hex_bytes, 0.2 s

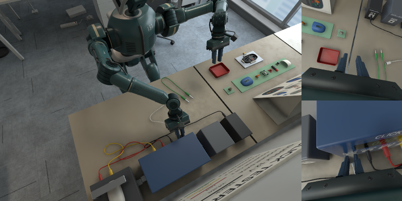R 149 767 225, 26 81 -52, -90 1 -44, 15. L 364 631 613, 19 90 -38, -90 0 -44, 27. Base. Camera 813, 0 87 49, 100 0 0

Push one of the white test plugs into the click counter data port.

7FF7FC8038127FE80DC1E800800800800800800C207FC8007FF
